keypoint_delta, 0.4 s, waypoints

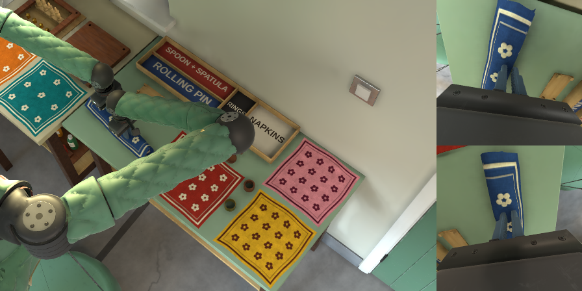R -322 1767 988, 0 100 0, -64 0 -77, 11. L -393 1761 1093, 0 100 0, 64 0 77, 11. Base. Camera 1809, 0 88 47, 100 0 0

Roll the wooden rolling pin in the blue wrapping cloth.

R500502500497499496503499502 L486495484501500499501500499 B500500500
